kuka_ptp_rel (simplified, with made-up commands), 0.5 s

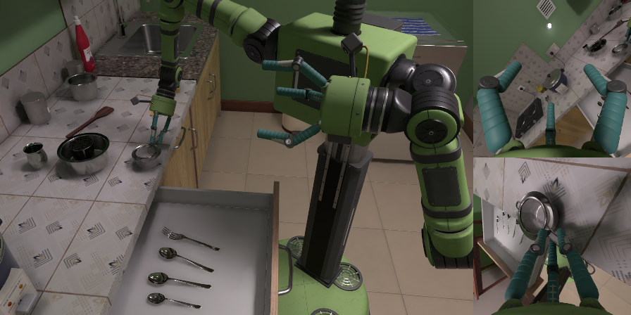R joints -20 115 -68 106 -108 -38 37, 261 -516 199, 58 19 -79, -5 -96 -26, 21. L joints 48 33 -4 127 -86 70 -20, 432 70 649, 34 -94 -7, -90 -31 -30, 102. Torso joints 781. Camera 832 365 924, -58 -52 -62, -66 75 0

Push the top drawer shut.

R: PTP_REL {A1 0.11, A2 1.25, A3 -1.05, A4 0.65, A5 -0.07, A6 -1.14, A7 0.27}
R: GRIP(35.8)
L: PTP_REL {A1 -0.04, A2 0.03, A3 0.06, A4 0.04, A5 0.04, A6 0.00, A7 0.01}
